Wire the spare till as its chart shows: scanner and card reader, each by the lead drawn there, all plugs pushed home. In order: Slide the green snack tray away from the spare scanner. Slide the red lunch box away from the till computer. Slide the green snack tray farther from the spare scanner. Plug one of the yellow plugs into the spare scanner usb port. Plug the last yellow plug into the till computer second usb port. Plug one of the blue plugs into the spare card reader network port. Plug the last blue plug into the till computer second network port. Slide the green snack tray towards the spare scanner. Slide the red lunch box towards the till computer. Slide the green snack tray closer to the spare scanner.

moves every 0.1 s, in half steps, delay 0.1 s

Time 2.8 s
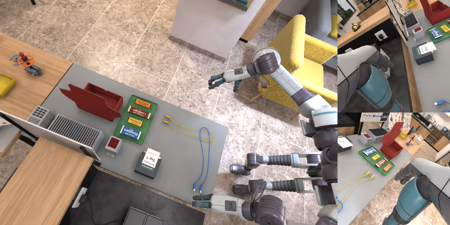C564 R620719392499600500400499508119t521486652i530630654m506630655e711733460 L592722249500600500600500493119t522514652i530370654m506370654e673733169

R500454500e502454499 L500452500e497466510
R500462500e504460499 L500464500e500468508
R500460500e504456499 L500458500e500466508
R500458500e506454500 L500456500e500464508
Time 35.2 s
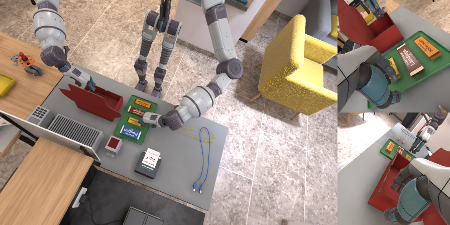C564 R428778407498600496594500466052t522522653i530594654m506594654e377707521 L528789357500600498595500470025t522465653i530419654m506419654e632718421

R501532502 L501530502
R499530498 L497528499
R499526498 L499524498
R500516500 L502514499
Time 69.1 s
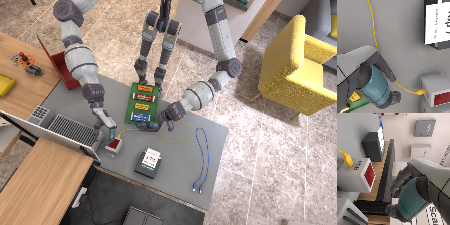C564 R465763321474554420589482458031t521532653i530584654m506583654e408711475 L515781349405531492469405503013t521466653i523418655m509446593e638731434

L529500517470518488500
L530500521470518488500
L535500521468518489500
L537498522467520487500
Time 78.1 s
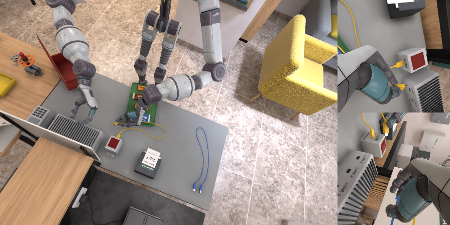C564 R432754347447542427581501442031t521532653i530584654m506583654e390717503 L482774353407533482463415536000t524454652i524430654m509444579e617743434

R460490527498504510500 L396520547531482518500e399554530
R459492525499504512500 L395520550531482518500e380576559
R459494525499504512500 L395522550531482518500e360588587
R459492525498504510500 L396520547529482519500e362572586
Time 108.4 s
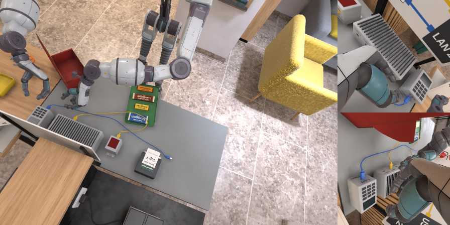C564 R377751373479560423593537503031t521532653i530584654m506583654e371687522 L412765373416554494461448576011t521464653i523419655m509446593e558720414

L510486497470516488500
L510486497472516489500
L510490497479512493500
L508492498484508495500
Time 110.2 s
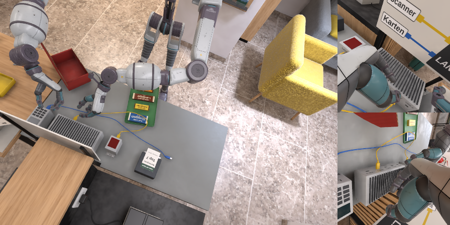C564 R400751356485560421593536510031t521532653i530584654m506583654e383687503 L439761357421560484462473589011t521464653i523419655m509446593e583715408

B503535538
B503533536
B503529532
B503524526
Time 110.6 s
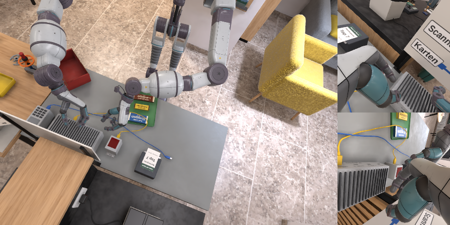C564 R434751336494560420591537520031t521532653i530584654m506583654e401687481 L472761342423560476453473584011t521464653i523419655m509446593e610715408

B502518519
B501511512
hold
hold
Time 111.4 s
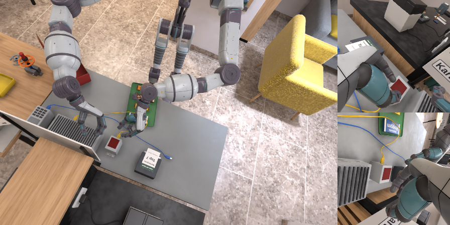C564 R453751327498560420590536525031t521532653i530584654m506583654e412687470 L491761335425560472448473581011t521464653i523419655m509446593e625715409

hold
hold
hold
Ri500501501
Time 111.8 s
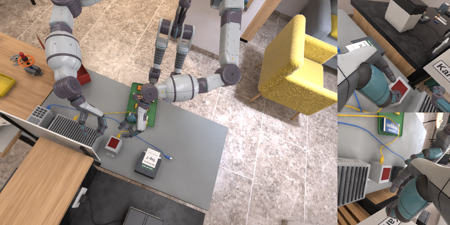C564 R454751327498560420589537526031t521532653i530584654m506583654e412687469 L491761335425560472448473581011t521464653i523419655m509446593e625715409

Rt500492502i499510502m500492495
Rt500477503i496526503m501478477
Rt500467501i494537499m502474457
Rt501467498i493533496m502483454
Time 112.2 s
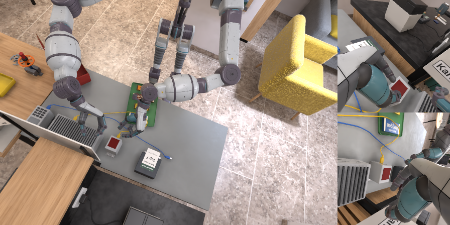C564 R454751327498560420590537526041t521523655i529597657m507572646e412687469 L491761335425560472448473581011t521464653i523419655m509446593e625715409

Rt500476496m501494466
Rt500487497
Rm500499493
Rm500499497
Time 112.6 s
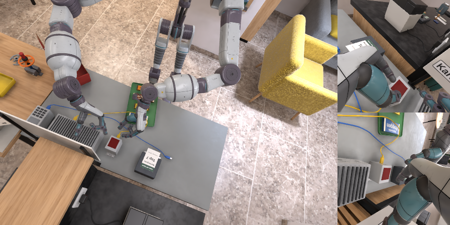C564 R454751327498560420590537526083t521488652i522629653m508555596e412687469 L491761335425560472448473581011t521464653i523419655m509446593e625715409

hold
hold
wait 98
R517504503501508496500t500501501i499492502 L514500499503498503500
R534508505503516493500t500505501i499488502 L528502496507496505500
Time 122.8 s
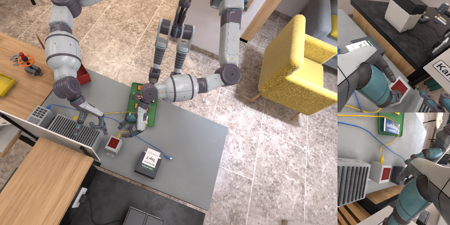C564 R454751327498560420590536525085t521486652i522629653m508554593e412687469 L491761335425560472448473581011t521464653i523419655m509446593e625715409

R555512509504522489500t500508501i500487501 L544504495510496508500
R566512511503528485500t500510501i500489500 L552502493512494510500e548500506
R572518513503532485500t500511501i500490500 L564506493515492511500e557500508
R574518513503534485500t500509500i500490500 L568504492517492513500e562500511
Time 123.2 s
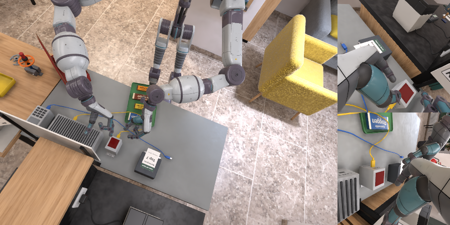C564 R465754329489563423596528510068t521495653i521612655m508554593e412687470 L500762334423557473446464576011t521464653i523419655m509446593e632716410

R576516510505534483500i500489500 L574506492519492512500e566504515
R578516512504532481500t500502498i500489500e509504486 L574506492519492514500e565502515
R578516512505532483500t500505500i500489500e514528487 L574506492517492515500e565502517
R578512510505534483500t500508500i501490500e520544488 L574504491517492515500e561498518
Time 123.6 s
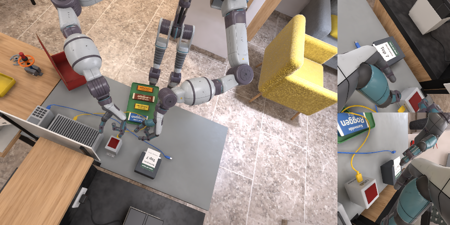C564 R480758331479567428598517487052t521503653i521598655m508554593e413686467 L515763332419553475446449567011t521464653i523419655m509446593e645716413

R577512508504534483500t500510500i501490500 L572504493519492512500e559498518
R579512506505534483500t500511500i501489500 L572506493519492512500e558498521
R578510504505534483500t500511500i500495500 L574508492519492512500e558498521
R580506501504536483500t500511500i500495500 L574506490517492515500e558494522
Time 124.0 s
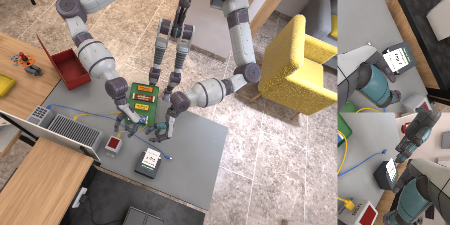C564 R496760333471572437593506464034t521515653i523585655m508554593e418696464 L530764331416548476448436557011t521464653i523419655m509446593e657716417

R580506501505536483500t500511500 L574506492517492515500e554494523
R580506499505534485500t500511500 L574506492519492512500e552494524
R582506499505534485500t500502500 L574506492519492512500e550494522
R583504497505534485500t500503499i501494499m500500499 L572506493519492512500e550492522
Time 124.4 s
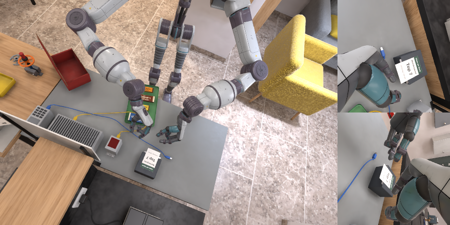C564 R511761334466579448582497443019t522529653i523582655m508554593e428708459 L545764329413543476451425545011t521464653i523419655m509446593e669715422

R581504495505534485500t500501500i500499500m500501500 L574506492517492515500e548492525
R578504494505534485500t500505500i500501500 L572506493517492515500e544492525
R574508494505534485500 L574508492519490512500e542494526
R570512493505534485500i500498500 L574508492519492512500e540494524
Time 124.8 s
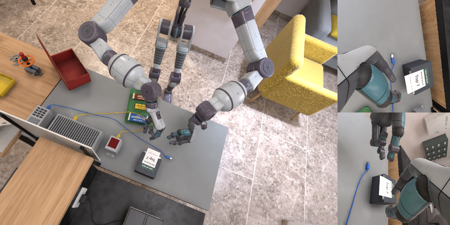C564 R528762333465585460565491425016t522531653i523581655m508555593e441718451 L560765328410537476457415531011t521464653i523419655m509446593e678714427

R563512489505536487500t500508498i501490498m500500497 L574506492517492513500e538494525
R558512484505534487500t499500500i499500500m500499500 L572504491517492515500e536494525
R554516483505534487500t500500501i500504500m500500501 L572506493519492514500
R549522481507534484500i499506501 L574510494519492512500
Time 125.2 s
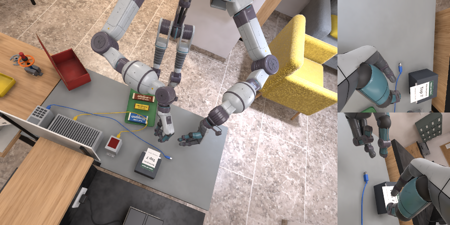C564 R540764331467590472543488411010t521535653i524578654m508554592e457726444 L574766326409531474464408517011t521464653i523419655m509446593e686713432

R544522476507534484500 L574504492517492513500
R537520474505534485500 L572504493517492513500
R533526473505534487500 L573508495519492512500
R531528471505534487500 L572508493519490514500
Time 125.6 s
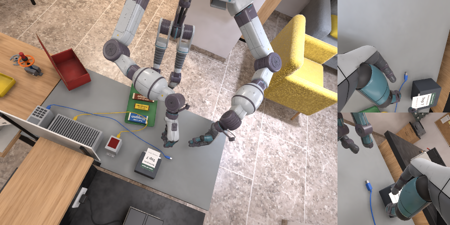C564 R549769326472595484519489402013t521534654i523582655m508555593e472731440 L589767325408526472472404503011t521464653i523419655m509446593e692713436

R530528469505534487500e564496474 L572506493517490515500e520496518
R528530469505534485500e560490473 L572508493517492513500e519494514
R526526468505534485500 L570504493517492513500
R526528470507532484500 L564506495517492513500
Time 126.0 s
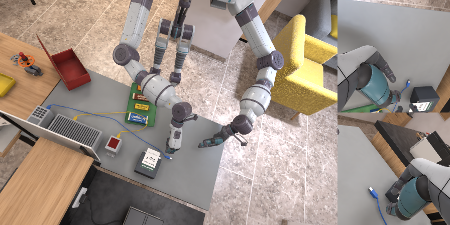C564 R555775320480598494494493400013t521534654i523582655m508555593e486732435 L604768323407521469482402490011t521464653i523419655m509446593e696712440

R525526472505530487500 L556506494515494511500
R523522475503528487500 L546504496512496508500
R517518482502522491500 L534504497508496507500
R512512487503516493500 L522502497505496503500
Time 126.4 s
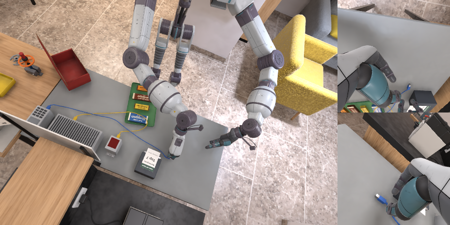C564 R561780315490599502472499404013t521534654i523582655m508555593e500731431 L615769323407517467489403479011t521464653i523419655m509446593e698713442

R505506495 L510500500502498502500
hold
hold
R500500500
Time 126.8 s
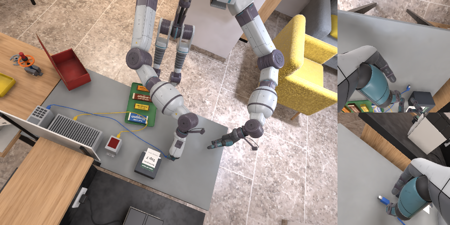C564 R562781314492600503467500406013t521534654i523582655m508555593e504731430 L617769322407516466491403478011t521464653i523419655m509446593e699713443

hold
hold
hold
R500500498
hold
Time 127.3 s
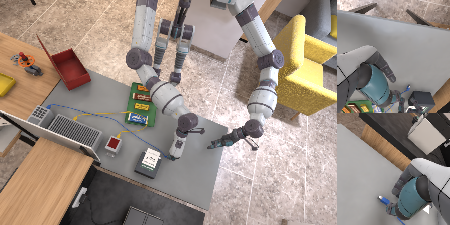C564 R562781314492600503467500405013t521534654i523582655m508555593e504731430 L617769322408516466491403478011t521464653i523419655m509446593e699713443

hold
hold
R496522493
R491542486
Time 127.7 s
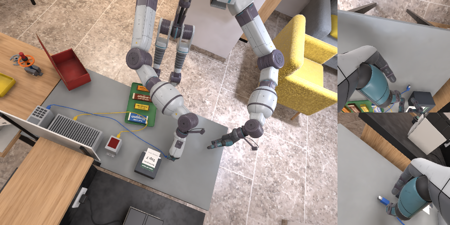C564 R562781314492600503468500405013t521534654i523582655m508555593e504730430 L617769322408516466491403478011t521464653i523419655m509446593e699713443

R488554484500502500500
R490550484
R498540488
R501532494
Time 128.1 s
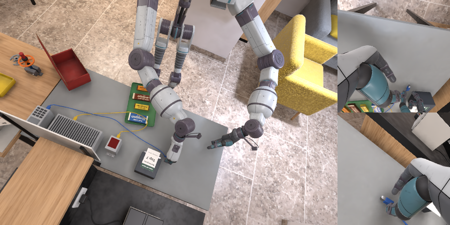C564 R560792310492600504467501406013t521534654i523582655m508555593e508731430 L617769322408516466491403478011t521464653i523419655m509446593e699713443

R503526497
R505526497
hold
R504506499
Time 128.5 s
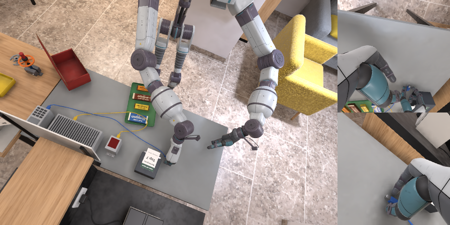C564 R560797310492600503467500406013t521534654i523581655m508555593e511732431 L617769322408516466491403478011t521464653i523419655m509446593e699713443

Ri500501500
Rt500499499
hold
R500504500
R500502500
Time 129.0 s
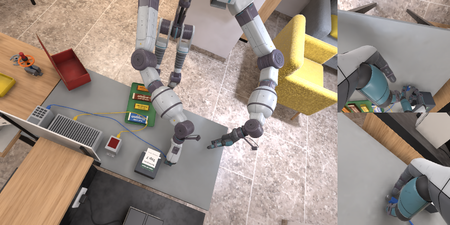C564 R561797310492600503467500406014t521534653i523581654m508555593e511732431 L617769323408516466491403478011t521464653i523419655m509446593e698713443

Ri500501501
Rt500501501i500500501
Rt500504500i500497500
Rt500504500i501494500
Rt500505500i501494500
Rt500504500i501494500
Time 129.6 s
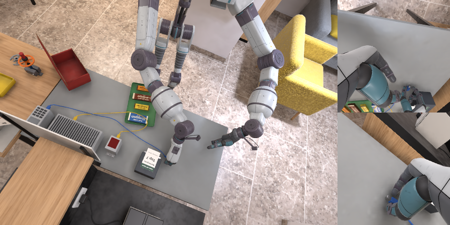C564 R561796310492600502467500406011t521536653i523580655m508555593e511732431 L617769322408516466491403478011t521464653i523419655m509446593e699713443

Rt500504500i501493499
Rt500504500i501492499
Rt500504500
Rt500501500i500499500
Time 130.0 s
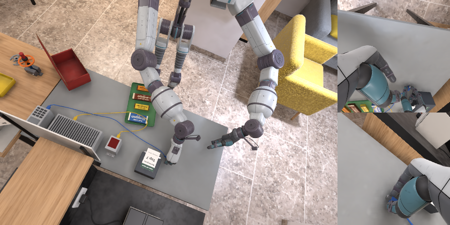C564 R561796309492600502467500406003t522541653i524573655m508555593e511732431 L617769322408516466491403478011t521464653i523419655m509446593e699713443

Rt500505498i501494498m500500499
Rt501511497i502488496m500499496
Rt502515495i503483494
R498500502m500500496
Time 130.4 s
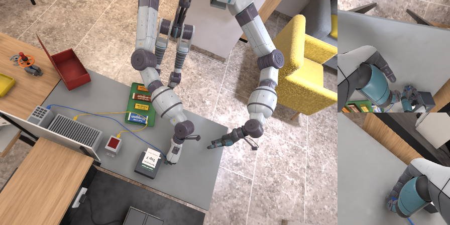C564 R561797310492600503467500406000t521543653i524572655m508555592e511732431 L617769322408516466491403478011t521464653i523419655m509446593e699713443

R500488502t502515495m500500496e489494496
R501472504m500500496e485492495
R502456502m500500496
R501456504m500500496
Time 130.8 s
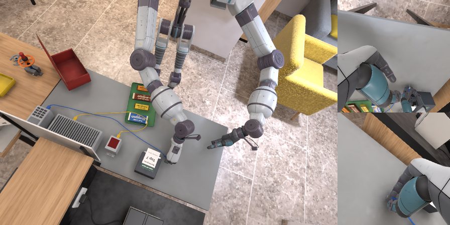C564 R561794310492600503467500406000t521544652i524571655m508554586e509731430 L617769322408516466491403478011t521464653i523419655m509446593e699713443

R501462504
R501470504m501500496
R500482502
hold
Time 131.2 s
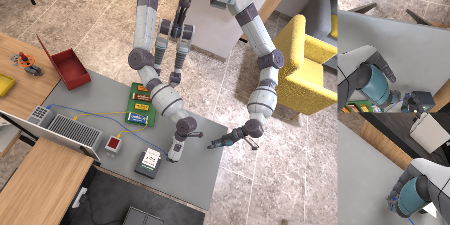C564 R561786311492600503467500406000t521544652i524571655m509554582e507730430 L617769322407516466491403478011t521464653i523419655m509446593e699713443

Rm500501498
hold
R500500502 Lt500501500
R500500510500500492500 L496502501
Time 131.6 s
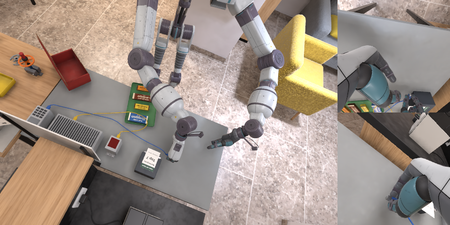C564 R561785311492600503467500406000t521544652i524571655m509555579e507730430 L617769322407516466491403478011t521464653i523419655m509446593e699713443

R499502523498502482500 L491504504
R493506536499504474500 L483504508
R491506545499504465500 L481502508498500500500
R492504551500504461500e436550553 L479502508
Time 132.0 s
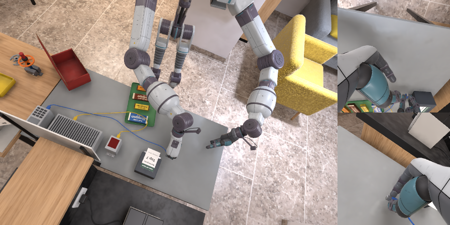C564 R561786316505600502465504406000t521544652i524571655m509555579e501735434 L615770323407516466491403478012t521465653i523419655m509446593e698713443

R493504553500504461500 L478506511496500501500
R495504552500504461500 L474506512
R494508550500504459500 L472506514498498502500
R492506549501504459500t504514496 L470506513497498503500
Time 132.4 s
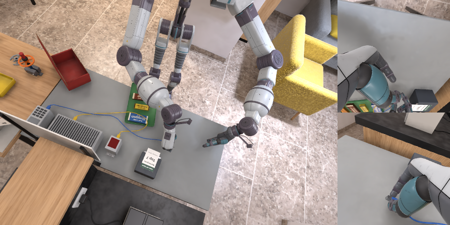C564 R561786327532595501465512407000t521544652i524571655m509555579e489745445 L610770325407515465491402480012t521465653i523419655m509446593e699714444

R488504548503504458500 L468508515
R484500540506506460500 L466508513496498501500e501502504
R479500535508508461500 L466508515496498501500
R475496528511510463500 L466508515
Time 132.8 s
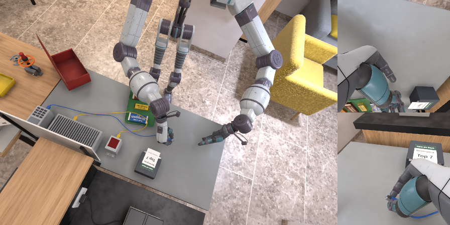C564 R560786336557582501466524409000t522543653i525571655m509555579e482755458 L604772328408513464493402482012t521465653i523419655m509446593e699716445

R472494522515510464500 L466508515498500502500
R466488513519510465500 L466508515497500503500
R460484506522510467500e480502512 L466508515496498501500
R457484501522512469500e482496504 L466508515496498501500
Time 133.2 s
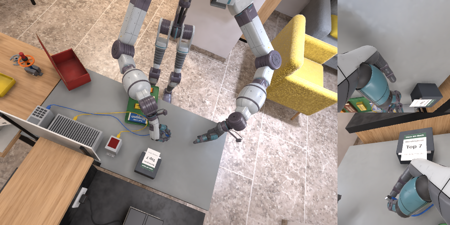C564 R554783340576565504468542415000t522543653i525571655m509555579e478758466 L597773331408512463494401484012t521465653i523419655m509446593e698717446

R456482495525512472500 L466508513
R456480493527512474500 L466508515497500503500
R458482493529512473500 L466510515
R462486494530512475500 L468512515496498501500
